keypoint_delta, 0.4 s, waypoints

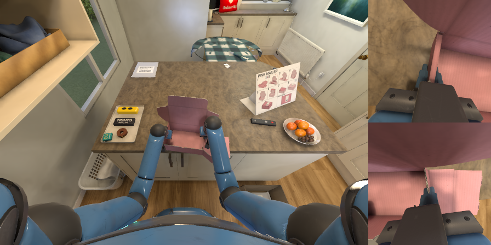R 134 696 443, 0 96 28, 100 0 0, 2. L -112 728 472, 6 89 46, 99 0 -14, 14. Base. Head 0 52. Camera 1663, 0 78 63, 100 0 0

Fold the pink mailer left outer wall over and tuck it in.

R497502504502501496493501497 L504519502498502502467494506 B500500500 E498500
